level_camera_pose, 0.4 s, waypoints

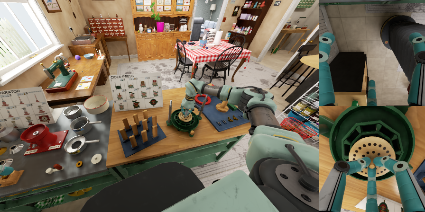R 193 575 521, 0 100 0, -98 1 -22, 7, tips 0 -11 146, 10 6 146, -10 6 146. L -451 305 27, 0 100 0, 74 0 67, 142, tips 0 82 147, 71 -41 147, -71 -41 147. Base. Head -22 43. Camera 669, 0 69 73, 100 0 0
R548644380500600500402501478007t500500500i500500500m500500500 L387576257500600500574500567142t500500500i500500500m500500500 B500500500 E500500

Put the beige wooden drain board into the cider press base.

R548644380500600500402500478023t500524484i470483475m530480474
